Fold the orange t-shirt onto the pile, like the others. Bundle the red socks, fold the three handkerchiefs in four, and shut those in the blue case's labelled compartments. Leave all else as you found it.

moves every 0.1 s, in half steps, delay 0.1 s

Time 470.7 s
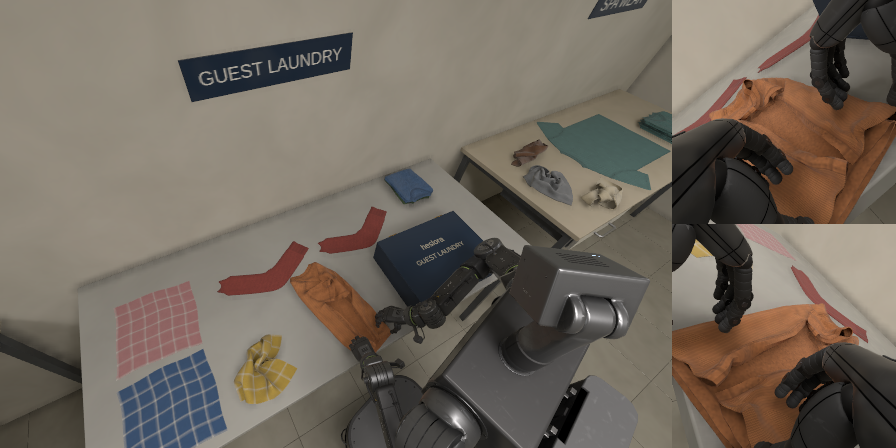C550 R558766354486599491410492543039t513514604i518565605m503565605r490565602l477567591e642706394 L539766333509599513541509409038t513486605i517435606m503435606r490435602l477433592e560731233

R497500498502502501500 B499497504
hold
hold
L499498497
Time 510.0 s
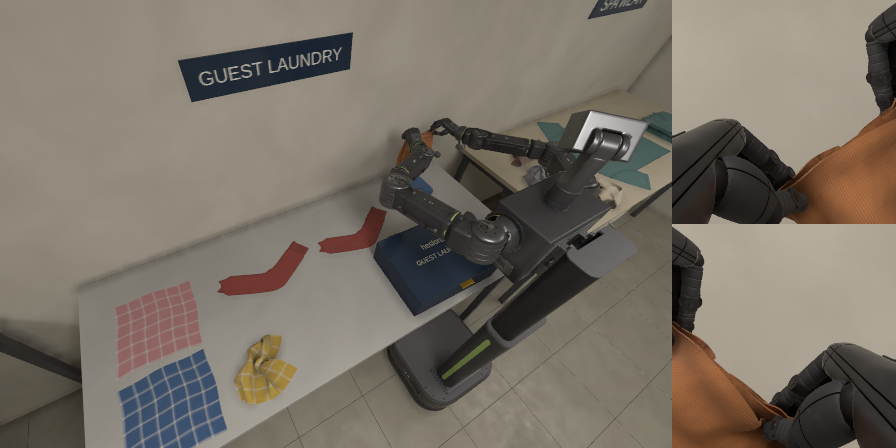C550 R618693556439564546454424546000t513531604i519543606m503544607r490538602l477539592e725678495 L591693541494565576515576437000t516468604i519454607m503458607r489462602l477460592e557671429

R499498502 Le508508507
L498498496503500499500
hold
R499498497502500501500 L499498497
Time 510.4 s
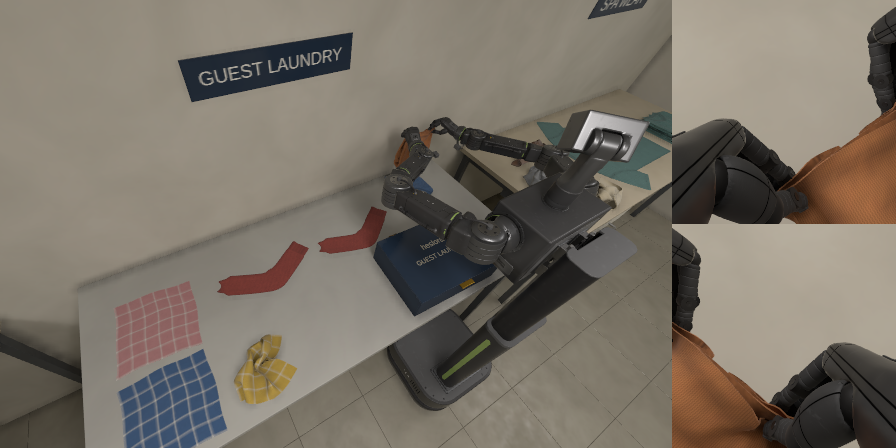C550 R618693558438562548456422544001t513531604i519543606m503544608r490538602l477539592e723681494 L591693543493562579514579440000t516468604i519454607m503458607r489462602l477460592e559672430

hold
hold
hold
L500500496
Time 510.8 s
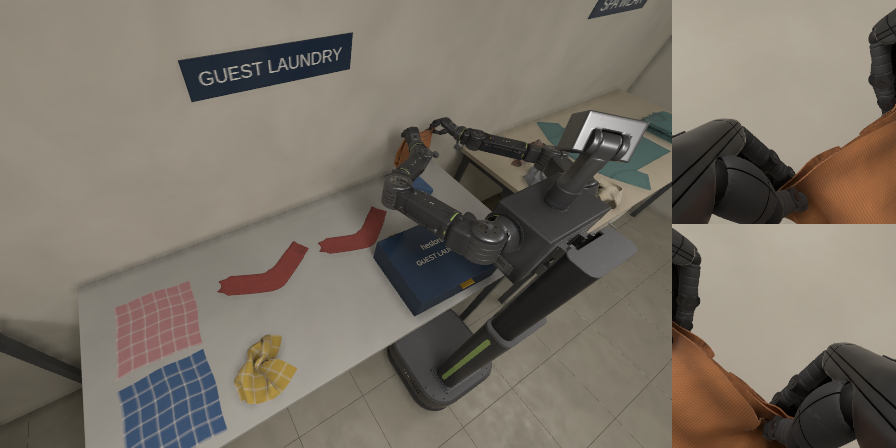C550 R618694558438561548456421544001t513531604i519543606m503544608r490538602l477539592e723681494 L591694543493561579514579440000t516468604i519454607m503458607r489462602l477460592e559672430

R500508496e495510501 L499508495e503510502
R499524497e495526501 L498524496e503526502
R499544497e496546500 L498544496e503544502
R499558497e494560499 L499558497e505558503
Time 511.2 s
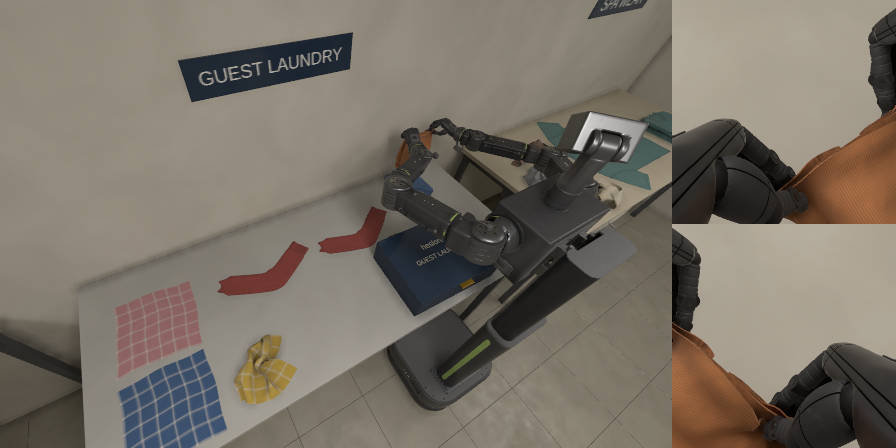C550 R618696558438561548456421544000t513531604i519543606m503544608r490538602l477539592e723685494 L591696543493561579514579440000t516468604i519454607m503458607r489462602l477460592e559676430

R499556497e496558500 L499556497e505556503
R499550497e496554500 L499548497e503552502
R500546496e495552501 L500546496e503550502
R500544496e496550502 L500544496e503548502
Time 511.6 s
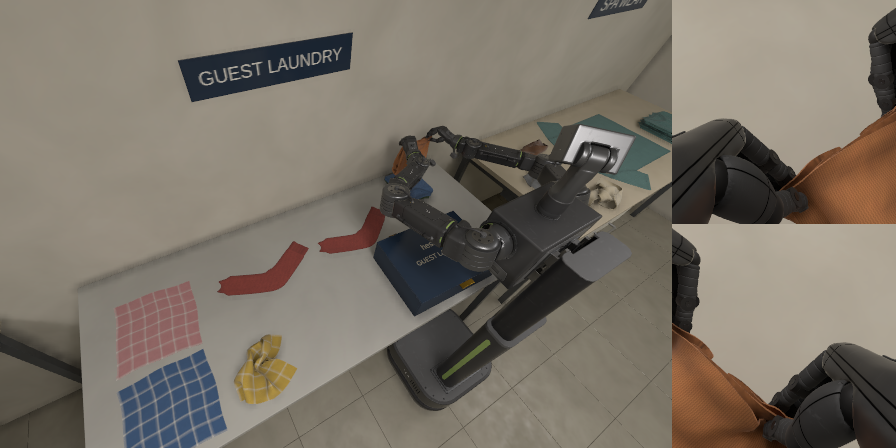C550 R618706559438561548456421544000t513531604i519543606m503544608r490538602l477539592e723695494 L591706543493561579514579440000t516468604i519454607m503458607r489462602l477460592e559685430

R500546496e496552502 L500548496e503552502
R499546497e496550502 L499546497e502552501
R499540497e496544502 L499538497e501548503
R499524497e496530502 L498522496e501530503
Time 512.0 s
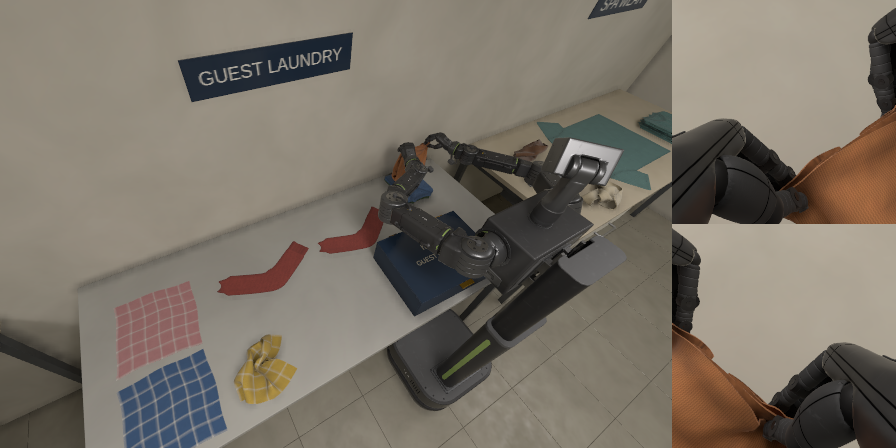C550 R618715558438561548456421544001t513531604i519543606m503544608r490538602l477539592e723703494 L591715543493562579514579440000t516468604i519454607m503458607r489462602l477460592e559694430

hold
hold
L500500496
hold
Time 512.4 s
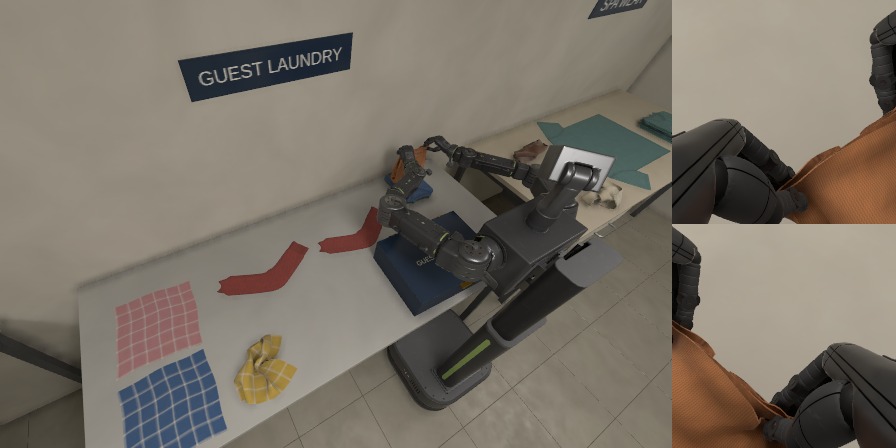C550 R618717558438561548456421544000t513531604i519543606m503544608r490538602l477539592e723705494 L591717543493561579514579440000t516468604i519454607m503458607r489462602l477460592e559696430

Ri495471482
hold
hold
hold
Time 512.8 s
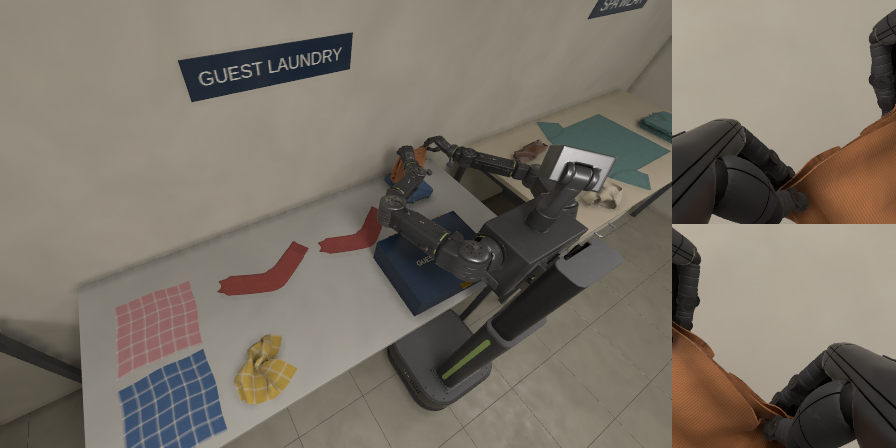C550 R618717559438561548456421544001t513531604i519544606m503544608r490538602l477539592e723705494 L591717543493561579514579440000t516468604i519454607m503458607r489462602l477460592e559696430

hold
hold
hold
hold
R496498502502500504500 L496500502503498502500
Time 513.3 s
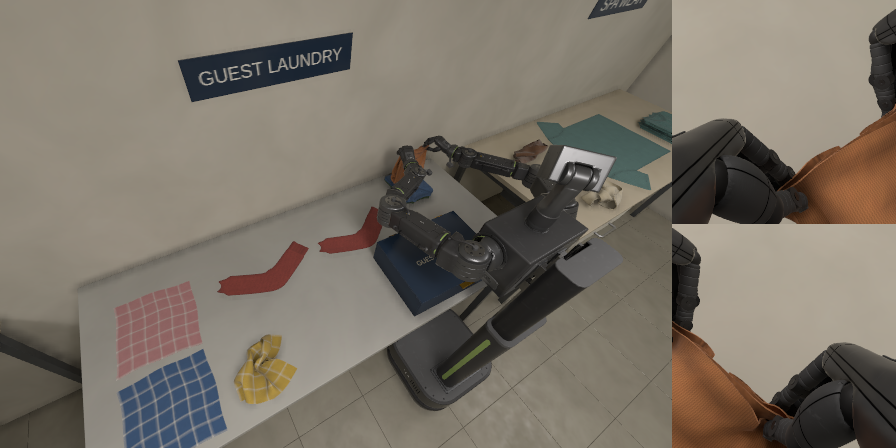C550 R618717558438561548456421544001t513531604i519544606m503544608r490538602l477539592e723705494 L591717543493561579514579440000t516468604i519454607m503458607r489462602l477460592e559696430

R492498509504500505500 L492500509508498502500
R486500520508502507500 L486502520511498504500
R482502527511502509500 L482502527514498504500
R480504530513502510500 L479504532516498505500
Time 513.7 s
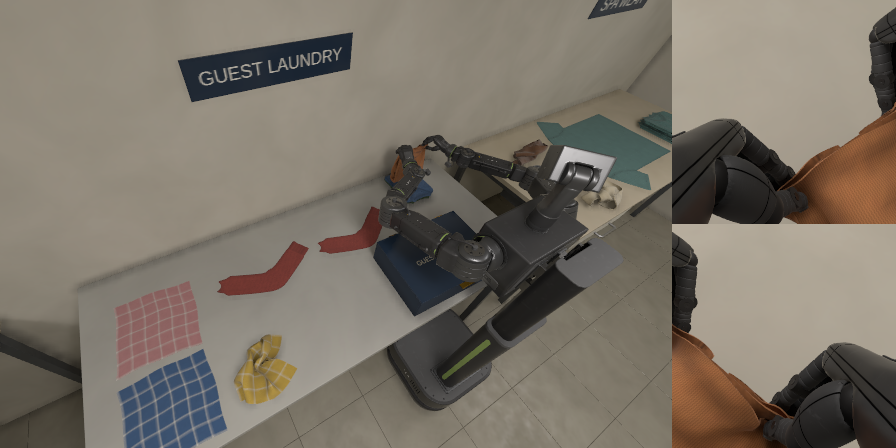C550 R616717562436557551459418541001t513531604i519544606m503544608r490538602l477539592e719710493 L589718547491557582513582444000t516468604i519454607m503458607r489462602l477460592e561699431

R479504532514502512500 L481502533516498505500
R479502532514502512500 L481504533517498507500
R479502532514502512500 L480502530517498507500
R481502533515504511500 L479504532518496506500
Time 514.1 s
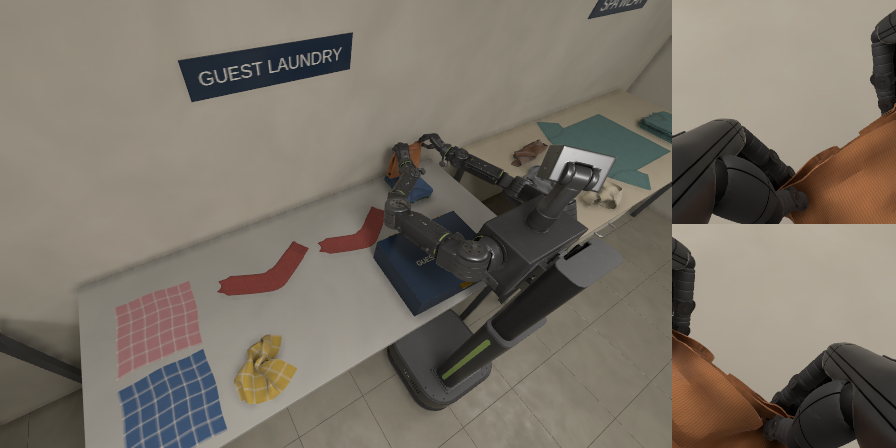C550 R613717568432550555465413535001t513531604i519544606m503545608r490538602l477539592e712719491 L586718553489550586511587451000t516468604i519453607m503457607r489462602l477460592e566702434

R482506531513504510500 L480504530516496505500t504457469
R486512524509504508500 L484508523512498503500
R491516516506502506500 L489512515510498503500
R495520504504502505500 L494518506
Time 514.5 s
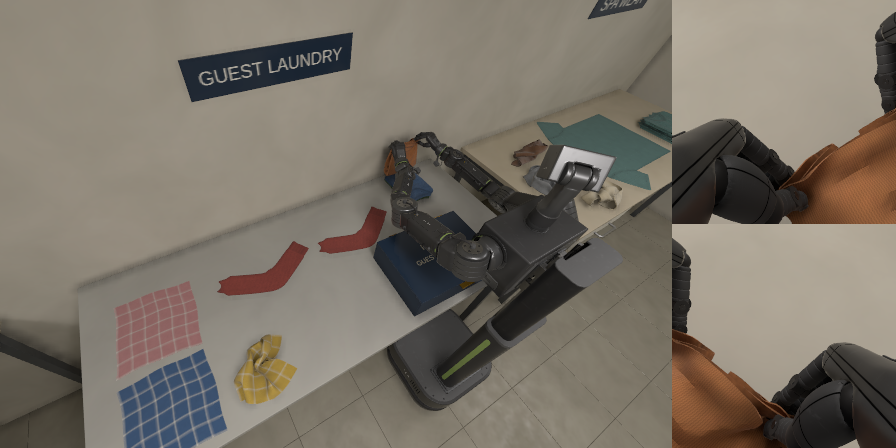C550 R610720574431542559470409529000t513531604i519544606m503545608r490538602l477539592e693731484 L583720559487541590509591459000t516467604i519453607m503457607r489462602l477460592e575706438

R498520499 L498520499
R500518496 L502518497
R500512496 L500514496
R500506496
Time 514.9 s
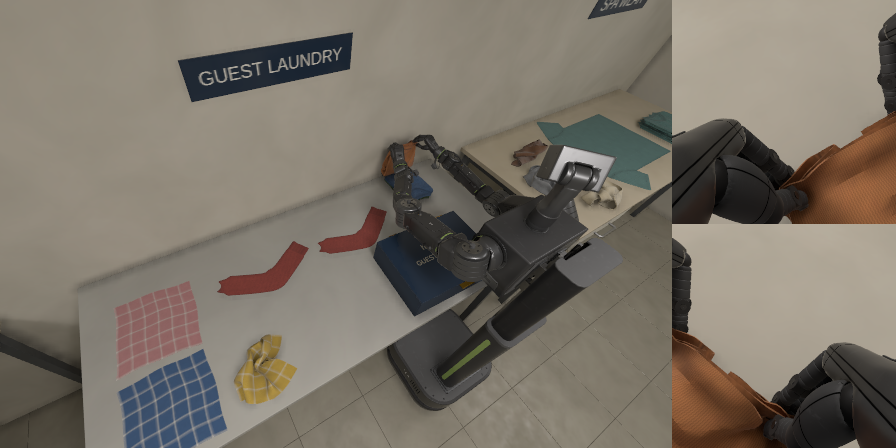C550 R610723574431540560471409529000t513531604i519544606m503545608r490538602l477539592e689734481 L582723560486540590508592461000t517467604i519453607m503458607r489462602l477460592e579708439

hold
hold
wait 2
R503498490 L504500489
R507500483499500497500 L508500482498500499500
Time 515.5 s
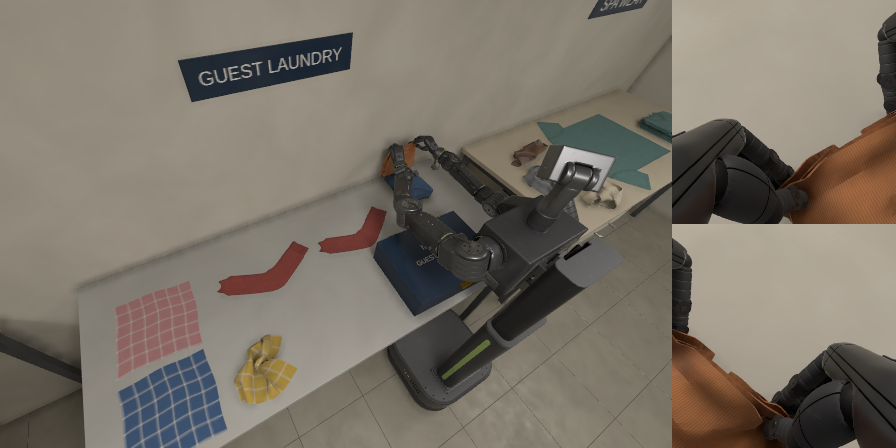C550 R610724574431540560471409529000t513531604i519544606m503545608r490538602l477539592e688734481 L582724560486540590508592461000t517467604i519453607m503458606r489462602l477460592e579708439

R511502477499502497500 L511502474498498499500e473502487
R514502471498502496500 L514504469496498500500
R516504468497502498500 L517506466496498500500
R517506466497502498500 L517506466496498500500
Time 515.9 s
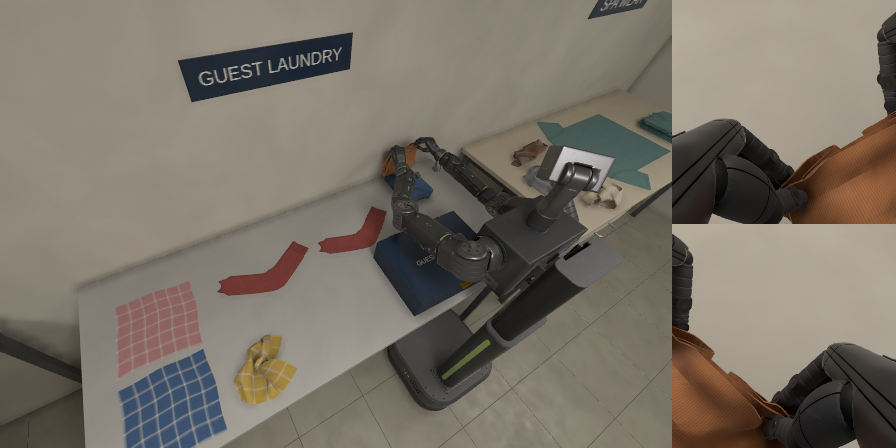C550 R611725571432542560470409530000t513531604i519544606m503545608r490538602l477539592e694736481 L584725556485541590509591459000t517467604i519453607m503458606r489462602l477460592e574708437

R517508466498500496500 L517508466494498499500
R517508466496500495500 L517510466492500498500i495533481
R517510466496500495500 L515510467492500498500
R517510466496500495500 L516510468492500498500
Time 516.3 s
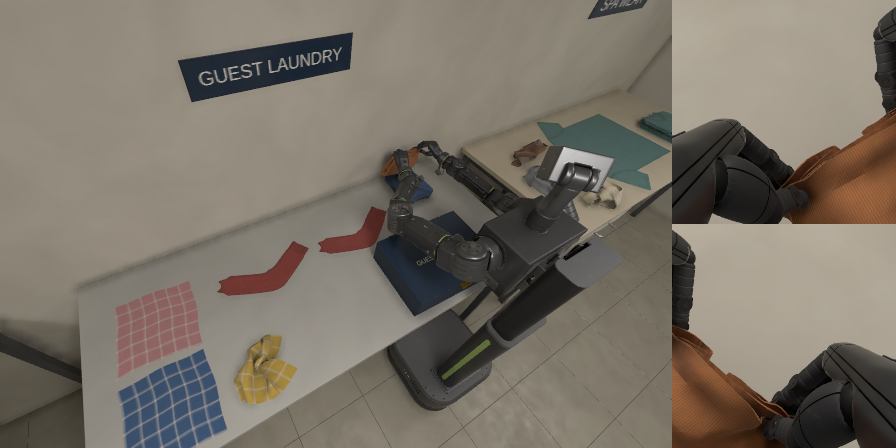C550 R615727565433545559468411532000t513531604i519544606m503545608r490538602l477539592e706735481 L588727550485546588510589455000t517467604i519453607m503458606r489462602l477460592e568710433

R516510468 L516510468492500498500
R516512468496498495500e544484504 L516512468490500497500
R516514468496498495500e543480506 L516512468490500497500
R516514468494500494500e542478508 L515514470490500497500
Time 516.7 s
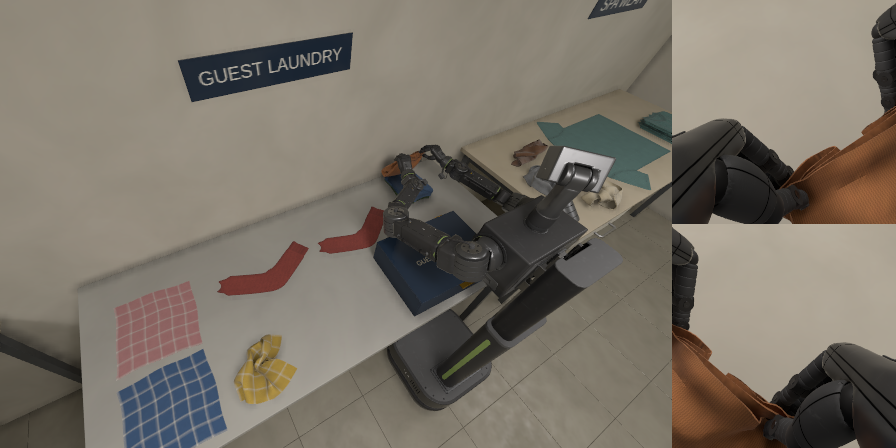C550 R617729560434548558467412534000t513531604i519544606m503545608r490538602l477539592e712734481 L590729545485550585511587451000t518467604i519453607m503458606r489462602l477460592e566711430

R515516470494500494500e535484504 L515516470488502497500
R514518471494498494500e531486502 L514518471486502496500
R516518472494498494500e529484503 L512518472486502496500
R514520471492498493500e527486502 L513518473487502495500
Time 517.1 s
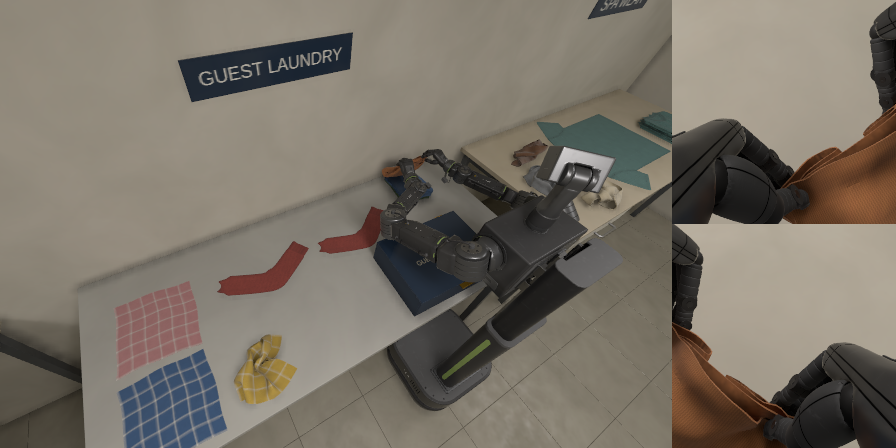C550 R620732555436552557464415537000t513531604i519544606m503545608r490538602l477539592e720731482 L593732540487556582513583445000t518467604i518453607m503459606r489462602l477460592e563711428

R513520473491498495500e525486501 L513518473487502495500
R513520473492498493500 L513520473486500496500
R512520475494498494500 L512520475486500496500
R512522475494498494500 L514522476486500496500e496492500
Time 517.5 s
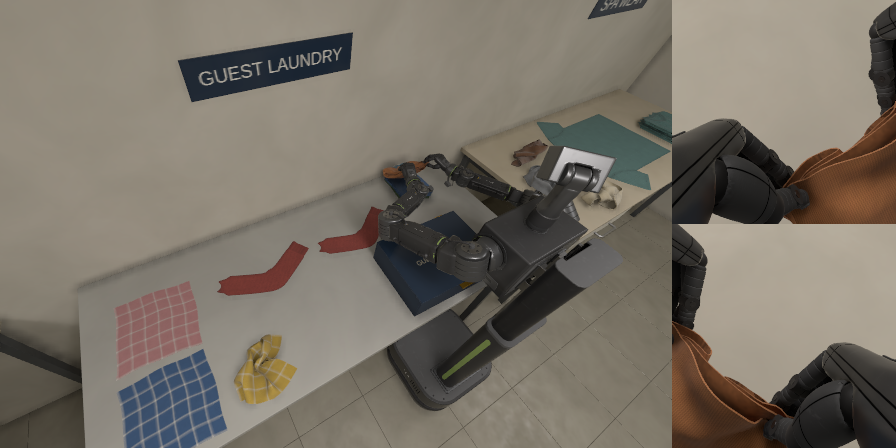C550 R623736551437557553460418541000t513531604i519544606m503545608r490538602l477539592e725728482 L595736536489563577514578438000t518467604i518453607m503459606r489462602l477460592e561711427

R514524476494500494500 L513524478486502496500
R513524478494500494500 L511524477486500496500
R513526478494500494500 L510524478486500496500
R510526478492500493500 L512526479486500496500
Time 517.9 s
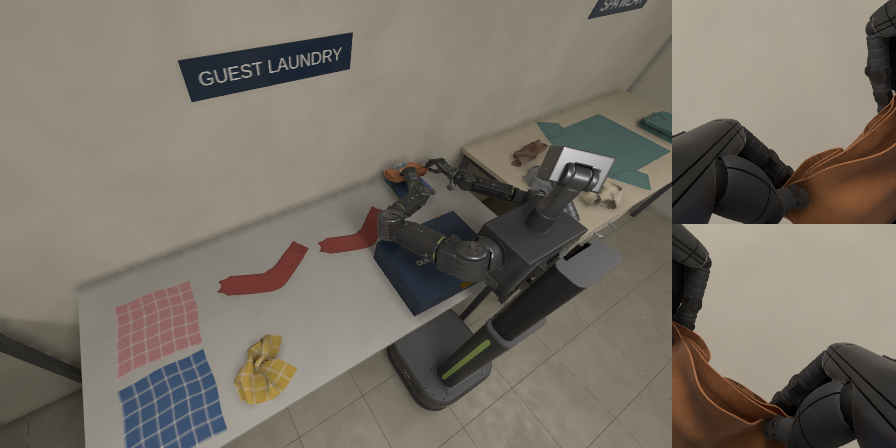C550 R625741547439560551458421543000t513531604i519544606m503545608r490538602l477539592e729727481 L598741532490570571515572432000t518467604i518453607m503459606r489462602l477460592e560710426

R510526478492500493500 L511526481486500496500
R511524481495500493500 L511522481486500496500
R510522483496498495500 L508520482488500497500
R509516484496498495500 L507516483490500497500
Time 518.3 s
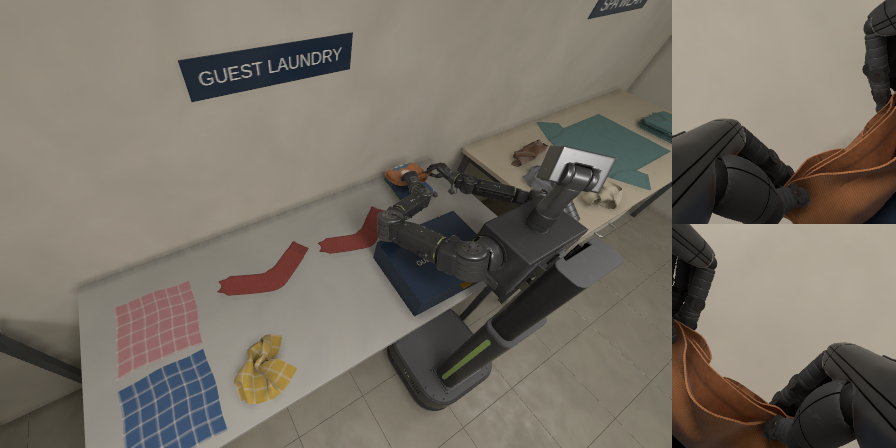C550 R627746543442565549454424547000t513531604i519544606m503545608r490538602l477539592e732726480 L600746528492576564517564425000t519466604i518453607m503460606r489462602l477460592e560711426

R504510489 L504510489
hold
L499500497t501459470
hold
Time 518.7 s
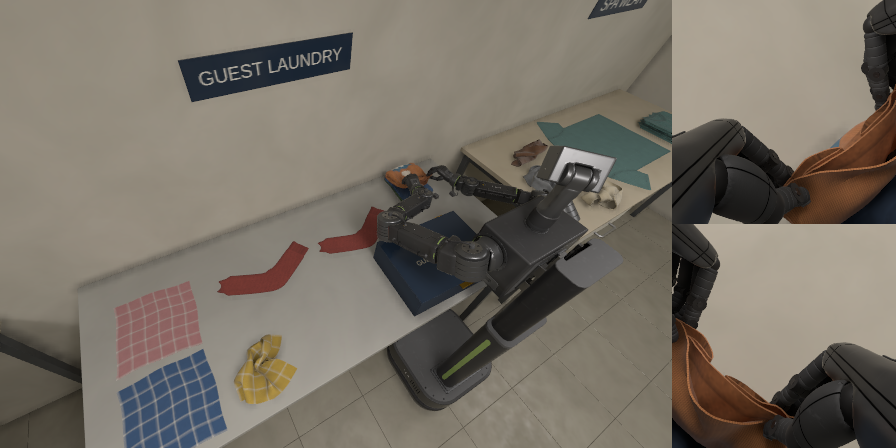C550 R628748542442567547453426548000t513531604i519544606m503545608r490538602l477539592e732726480 L601748527493578562518562423000t520466604i518453607m503460606r489462602l477460592e560711426

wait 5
L497498498
hold
hold
L499498497
hold
R500500496 L500502496
R501506494 L501506494497500501500
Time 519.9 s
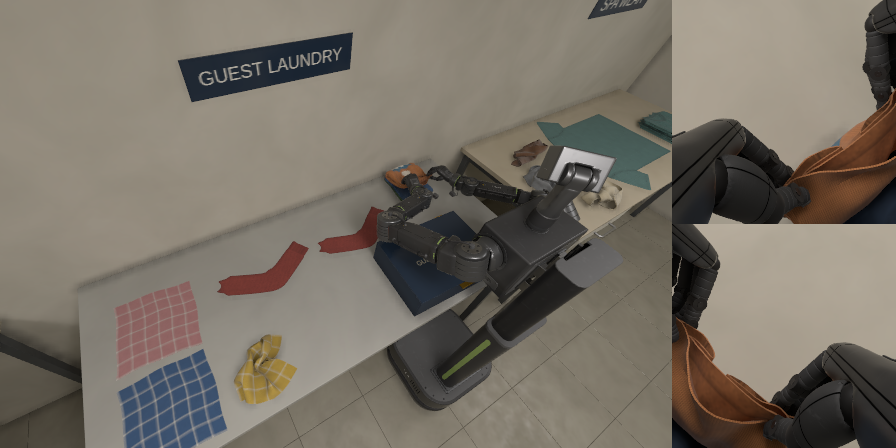C550 R628748542442567547453426548000t513531604i519544606m503545608r490538602l477539592e732726480 L601748527493578562518562423000t520466604i518453607m503460605r489462602l477460592e560711425

R503512490499502497500 L503512490494500499500
R507520488498502496500 L507518488492500498500
R509524484496500495500 L509524484490500497500e502498504
R509526484 L509526484488500497500
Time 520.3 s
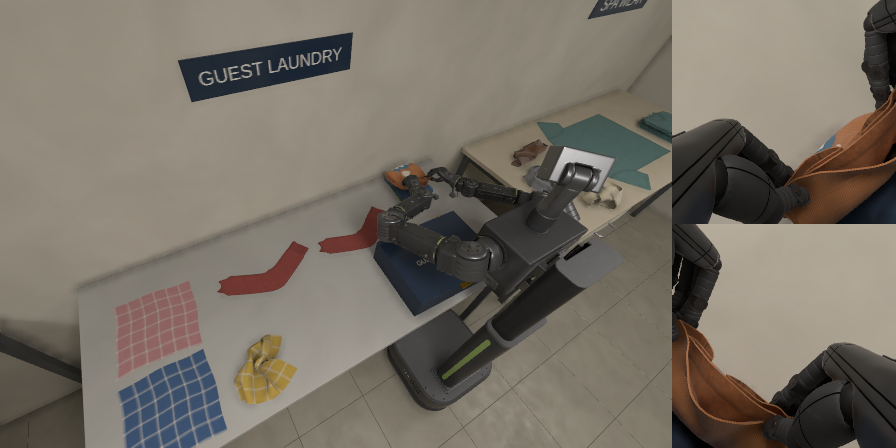C550 R629751540444568547452427549000t513531604i519544606m503545608r490538602l477539592e733727478 L602751526493581559518559421000t520466604i518453607m503460605r489462602l477460592e560711426

R507526483496500495500 L507526483488500497500
R506528485496500495500 L506526485488500497500
R506528485494500494500 L505528487488500497500
R506528485494500494500 L505528487486500496500
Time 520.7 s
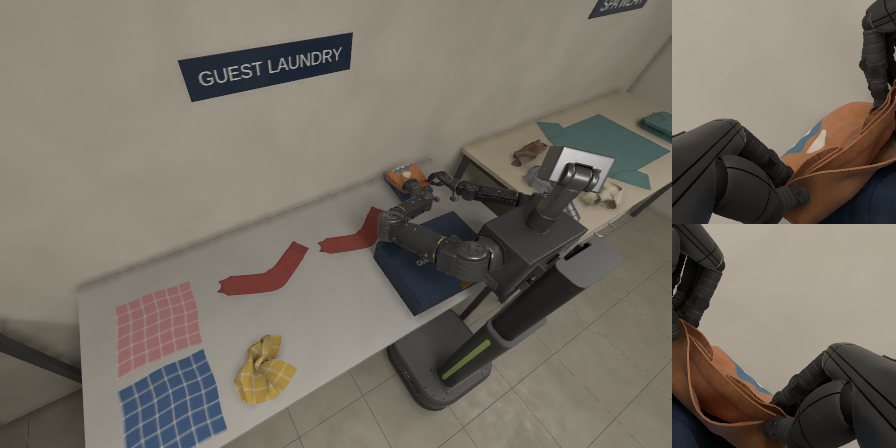C550 R630756538445571545450429550000t513531604i519544606m503545608r490538602l477539592e734728477 L603756523495585553519553417000t520466604i518453607m503460605r489462602l477460592e560712426

R507526488494500494500 L506526490489500496500
R503520490496500495500 L505520491490500497500
R502514492 L504514493
L501508494496500500500
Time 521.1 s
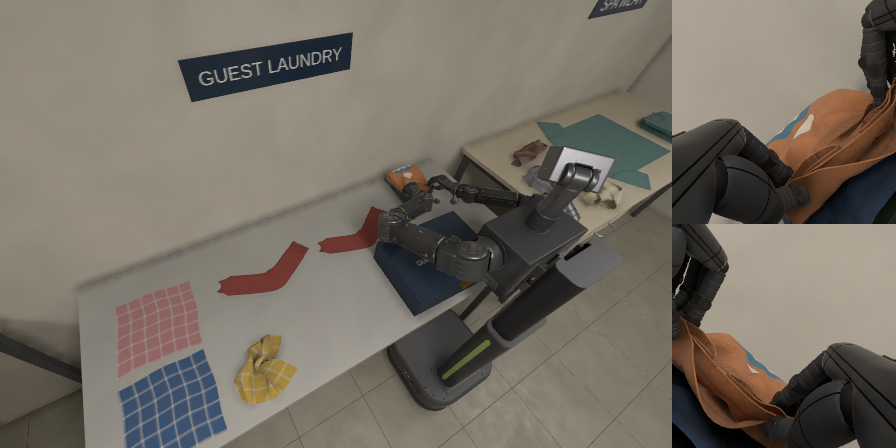C550 R631761536447574543448432553000t513531604i519544606m503545608r490538602l477539592e734728477 L604761522496588547520547414000t520466604i518453607m503460606r489462602l477460592e561712426

hold
L499502497
hold
hold
Rt507542471 Li495532482
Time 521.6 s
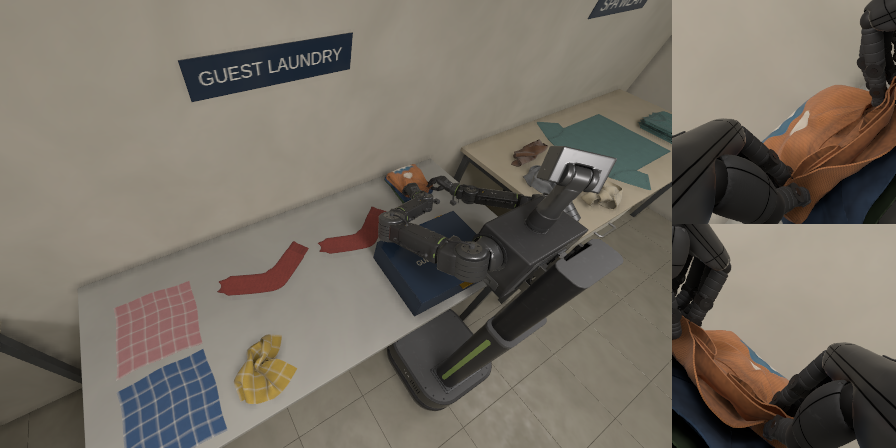C550 R631761536447574542448433553000t513531604i519544606m503545608r490538602l477539592e734728477 L604761521496589546520546413000t520466604i518453607m503460606r489462602l477460592e561712426

Rt505534480i496478488m501487492r499503500l498504500 Lt499467479i497525487m501508494r500496501l498496500
Rt502514494i499495497m500501497r500508500l497513501 Lt495489494i499508495m500496498r499490501l498490501
Rt500495500i499511500m500511499r499515500l499514500 Lt493507500i499494499m500488499r499482502l499482501
Rt500491501i499514500m500511499r500512500l501512500 Lt492511501i499490499m500486500r500488500l500486500
Rt500489501i498510498m500509498r500509500l501507499 Lt492512501i499493498m500487500r501492499l501493499
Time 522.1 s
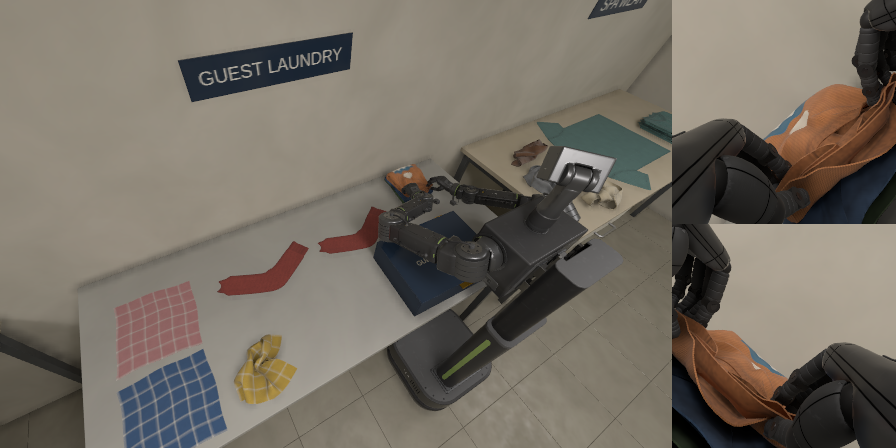C550 R631761536448574542448433553007t513531603i519550606m503551606r489548602l476551592e734728477 L604761521496589546520545413006t517469604i518449606m503452605r489450604l475448593e561712426

Ri499506498m500504498r501505500l501505499 Lt494510500i499494498m500491500r501497498l501497499
Rt500498500i500500499m500500499 Lt498504500i500499499m500497500
Ri500498500 Lt501500500i500501500m500501500r500498500
Rt500508499i500499500r500499500l500498500 Lt502489498m500501500r500501500l500501500
Rt502519495i500493499m500496499r500498500 Lt504475492i500509498m500505499
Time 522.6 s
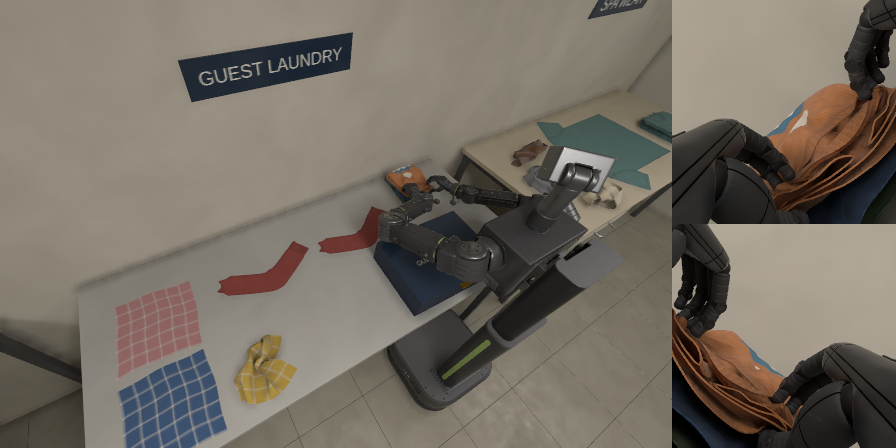C550 R632761536448574542448433553021t513523604i518556605m503556605r490555602l477557591e734728477 L604762521496589546520545413023t512479604i517443605m503443605r490445602l477443592e561712426

Rt503528489i500489496m500494497 Lt505465484i500515495m500508497
Rt502519492i500491497m500494498r500498500l500498500 Lt504473486r500501500l500501500
Rt501507498i500495499m500497500r500497500l500498500 Lt502484493i499511497r500502500l500502500
Rt500502500i500497500m500499500 Lt501492497i499508498m501503500l500503500
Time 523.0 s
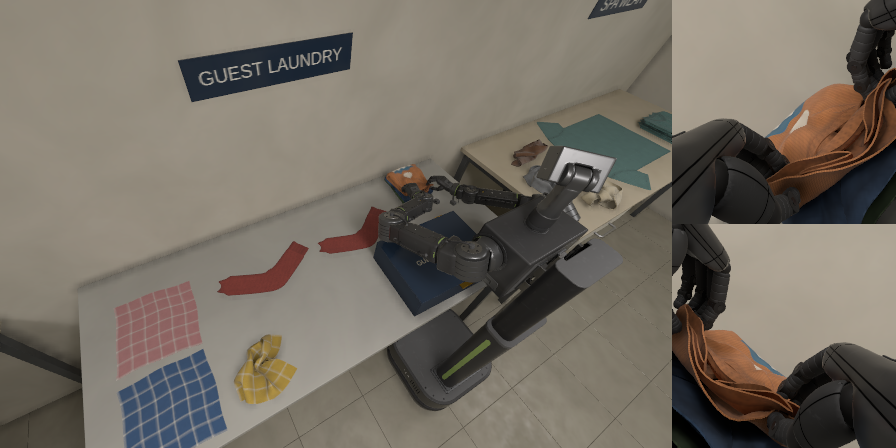C550 R632761536447574542448433553004t514536601i518553604m503553605r490552602l477554591e734728477 L604761521496589546520546413004t514463601i518446605m503446604r490447602l476445592e561712426

Rt500499500i500498500l500498500 Lt500497499i499505499m501502500r500502500
Rt500499501m500499500r500498500l500498500 Lt500499500i500504499r500502500l500502500
Rt500498501i500499500 Lt500501501i500503500m500501500r500502500l500502500
Rt499498501i499500500 Lt500502501i500502500
Rt499498501i500501501 Lt500503501i500501500
Rl500499500 Lr500501500
R498500499t500498500 Lt499502501
Rt500499500r500499500 Lt499502501i500499500m500500501
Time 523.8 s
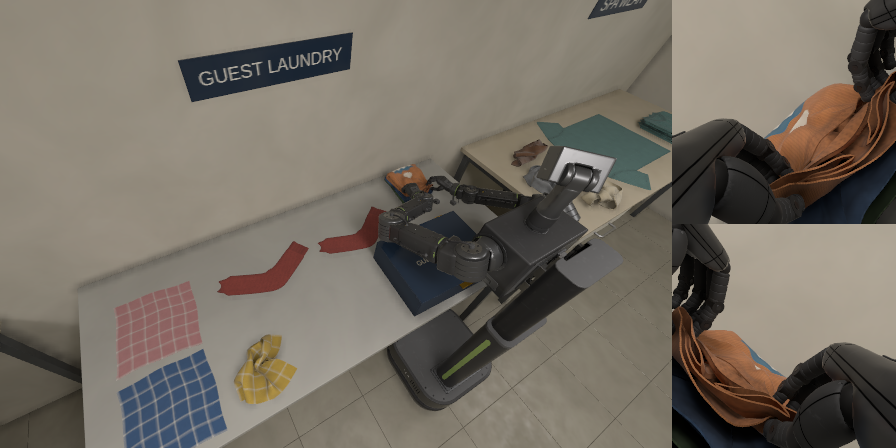C550 R632761536448574542448433553010t513531604i518554605m503553605r490549602l477551591e734728477 L604761521496589546520545413010t513468603i518446605m503446605r490450602l476449592e561712426

Rl500499500
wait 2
R502496492498500499500 L501498494
R504496489498500496500 L504496489497500498500
R507494483496500495500 L507496483494500499500l500501500
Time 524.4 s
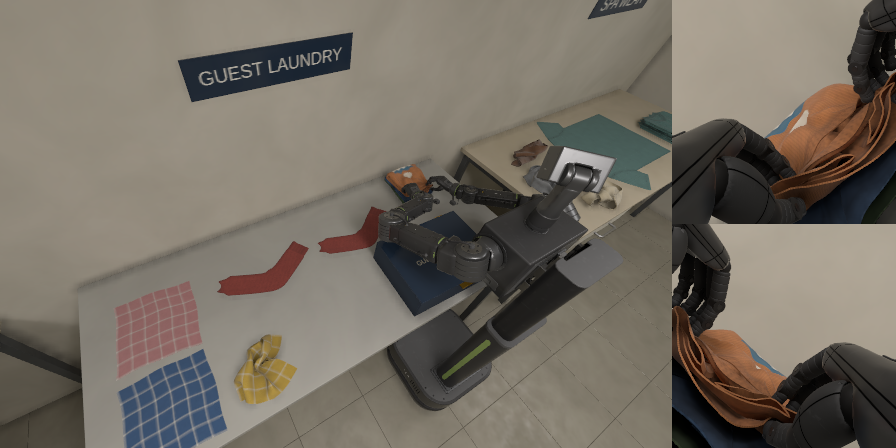C550 R631762536448574542448433553011t513530604i518554605m503553605r490549602l477550591e734728477 L604761521496589546520545413012t513470604i518445605m503446606r490451602l476449592e561712426

R508494482496500495500 L509494480492500498500
R510492478496500495500 L510494478490500497500
R510490478494500494500 L511492477490500497500e494482503
R513490478492500493500 L511488477489500498500e494480503
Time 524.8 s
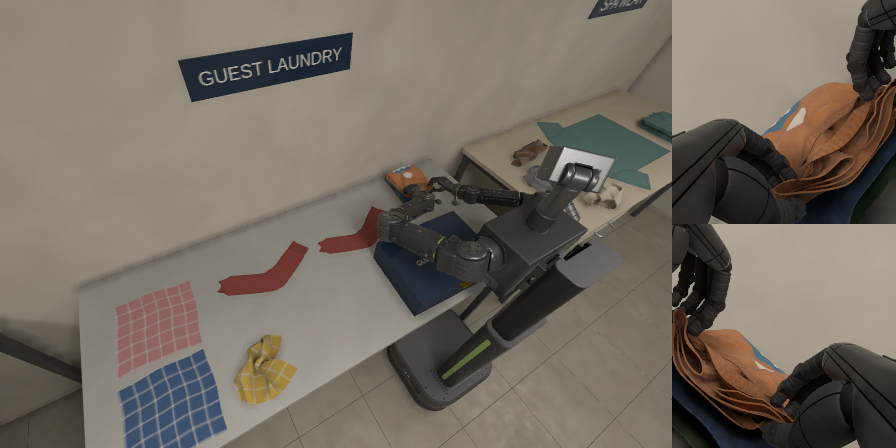C550 R633761533450576540446436555011t513530604i518554605m503553605r490548602l477550591e736725478 L606761518497591542521541411012t513471604i518445605m503446606r490451602l476449592e560711426

R514486476492500491500 L510486476488500497500e494478503
R516482477492500491500 L508484474486500496500
R518478478490500490500 L507478472486500496500
R518470481490498490500t500493501i500501500m500503501r500507500l500508500 L503470471486500496500t500506500r500494500l500494500
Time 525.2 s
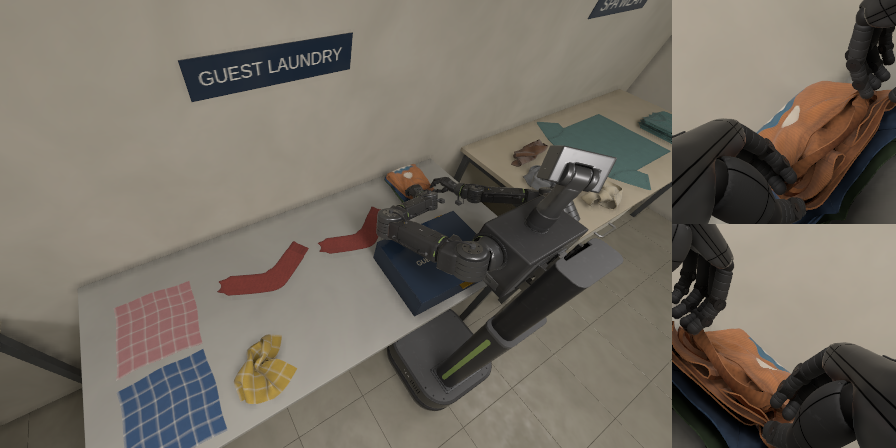C550 R636759529454581537443441558011t513530604i518554605m503552605r490548602l477550591e739719479 L608759514499594535521535409012t513470604i518445605m503446606r490451602l476450592e559708426

R520462482488498489500 L501462470486500496500i500499500m500499499l500493500
R520452486487500486500 L495452472488500497500
R522444490487500486500 L492444470488500497500
R523438492486500485500 L488440472488500497500m500499500e476452490
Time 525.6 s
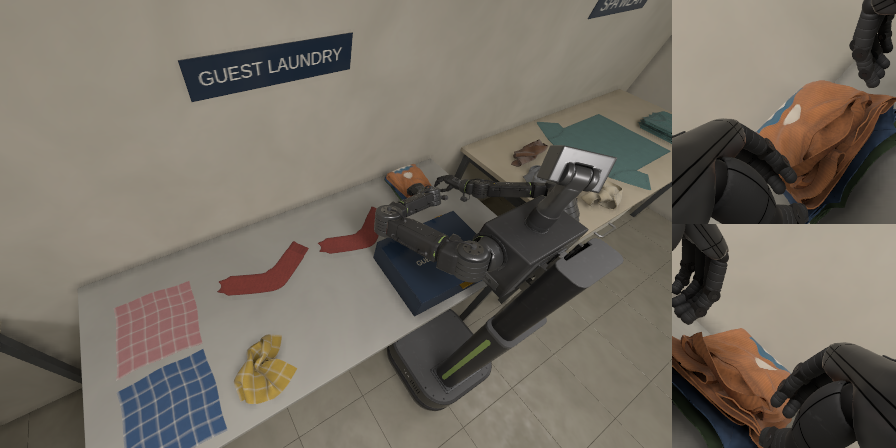C550 R639753526459586531440449561018t513524605i518555605m503555606r490555602l477557591e743711481 L608753509501596527522526406018t512475604i518445605m503445605r490445602l476443592e556703426

R523438492486500488500 L487440474488500497500e479452492
R518444492488500489500e512448507 L488444477490500497500e482456494
R516452493491498492500 L490452481492500498500
R509468496494498494500 L492470486
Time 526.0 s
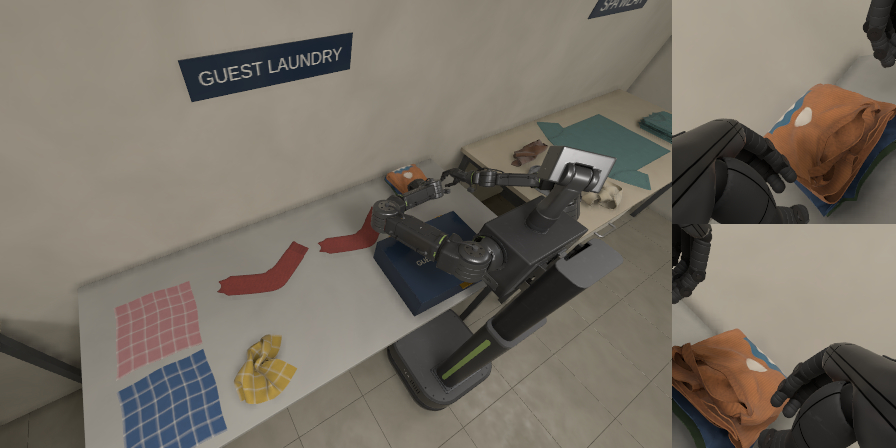C550 R644742525467591523436460566019t513523605i518555605m503555606r490555602l477558591e747699483 L606742504502598520522519404019t512476604i518444605m503445605r490445602l476443592e552694424

hold
hold
L499498497
hold
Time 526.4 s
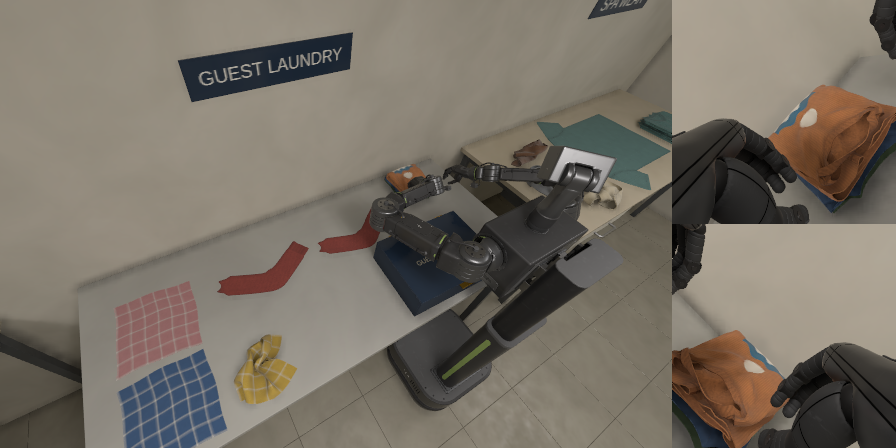C550 R645739525468592521435463566019t513523605i518555605m503555606r490555602l477558591e747697483 L605739503503598519522518404019t512476604i518444605m503445605r490445602l476443592e551693423

hold
Lt512496500i501490501m500496502r500499501
Lt532481494i502467498m500477504r499489503l499496500
Lt542465481i503452489m500451498r498469501l496487499
Lt532453468i504448477m500439485r496447489l492470492
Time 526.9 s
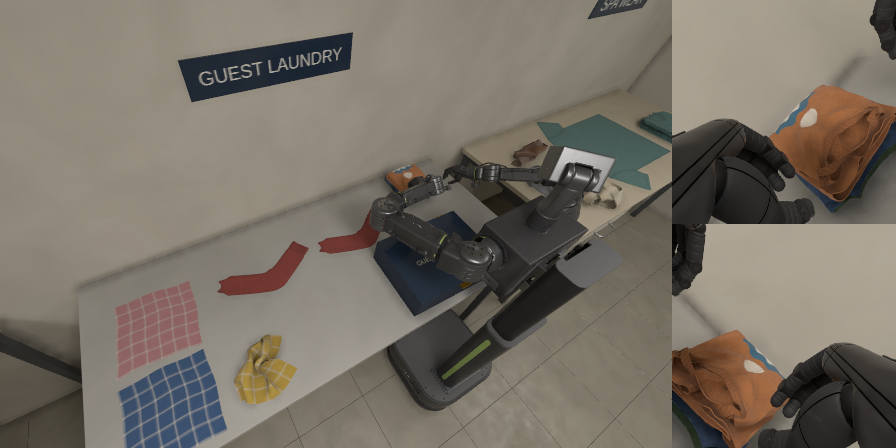C550 R645739525468592521435463566019t513523605i518555605m503555606r490555602l477558591e747698483 L605739503503598519522518404024t524472604i518434606m503439607r489442603l476442592e551693423

Lt506451462i503467481m500449477r497449481l491464485
Lt492465472i501485489l494472485
Lt491483485i501493493l498482486
Lt493494496m500496496r499492492l499491491
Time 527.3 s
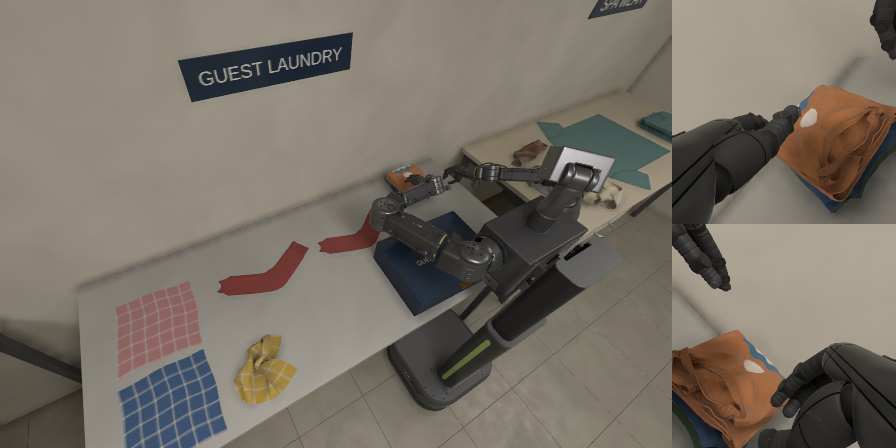C550 R645739525468592521435463566019t513523605i518555605m503555606r490555602l477558591e747698483 L605739503503598519522518404024t551415563i522384586m503373588r486384588l467404578e551693423

Ri500501500 Lt497499500
Rt512506500i500511501m500504501r500501500
Rt533520493i502531498m500524504r499510502l499503501 Lr500499499
Rt542536480i503551487m500551497r497536500l495515499
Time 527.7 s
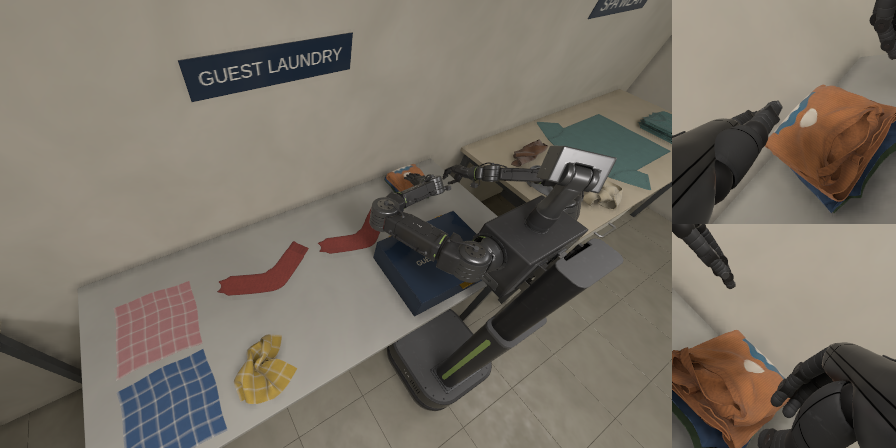C550 R645739525468592521435463566020t514524605i518557606m503556606r490556602l477558591e747698483 L605739503503598519522518404025t547413562i523380582m503371585r485378582l466397572e551693423

Rt532547467i504552477m501561484r497550492l491531492
Rt505549462i503537478m501551476r496554478l492536485
Rt492533474i502517486l494528484
Rt490516488i501506494r499516487l498514489
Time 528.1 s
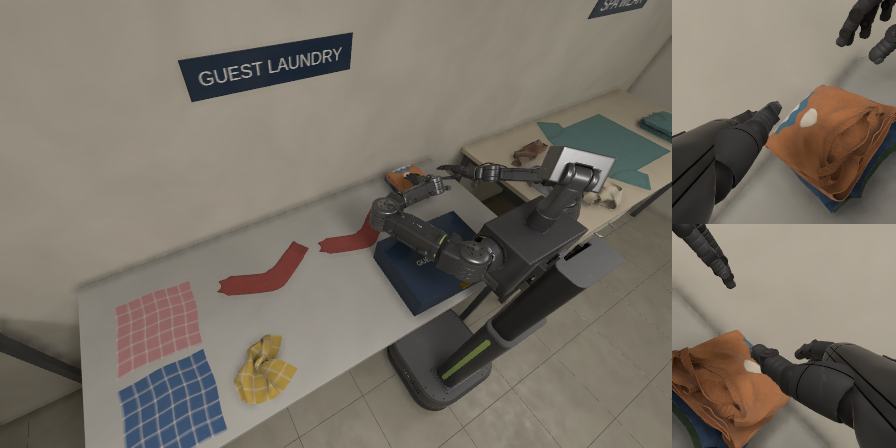C550 R645739525468592521435463566030t558578568i522617585m504623592r486611592l468591583e747698483 L605739503503598519522518404025t547413562i523380582m503371585r485378582l466397571e551693423

Rt492504499r500505494l499507494
R498500499t496502499r500502498l499505495 L500500500
R489504512501500498500 L495506516502502501500
R477512528499500497500 L490514533
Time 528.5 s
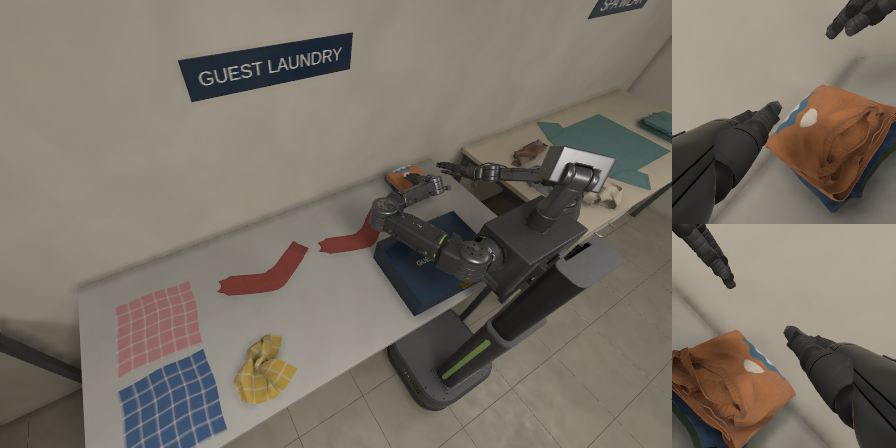C550 R645740525468592521435463566025t547587563i523620582m504629586r485621582l467603573e746698483 L605739503503598519522518404025t547413562i523380582m503371585r485378582l466397571e551693423

R465520544499498495500l500502498 L485522554503502502500
R457524554497498494500 L481526565505502503500
R452526560497496494500 L479528576505504503500
R449528563497496494500l500501498 L477530579507504504500e538512534
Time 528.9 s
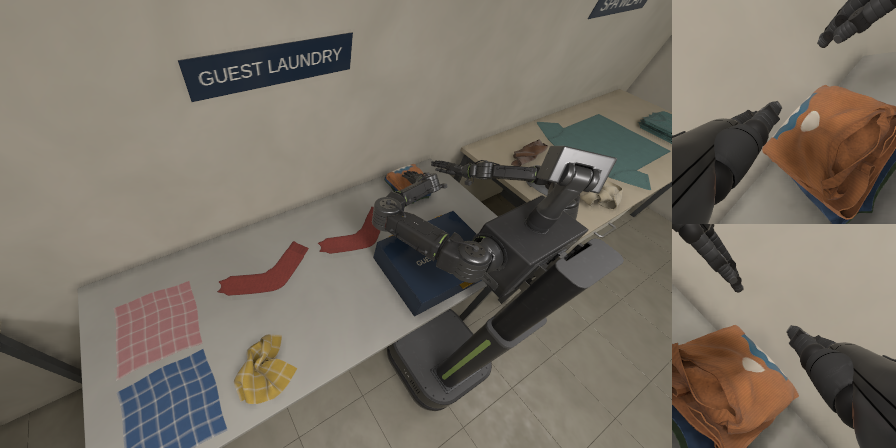C550 R639743533471594519433466566025t546587562i523620582m504629586r485622582l467604571e738701489 L603744513502598520521519404025t547413562i523380582m503371585r485378582l466397571e556696427

R447528567499496495500 L478532582507504504500
R447530567499498495500 L478532582508504502500
R447530567500498493500l500501499e416502530 L477532579508504502500
R449532563498498492500l500501499e412498528 L478534578507504504500
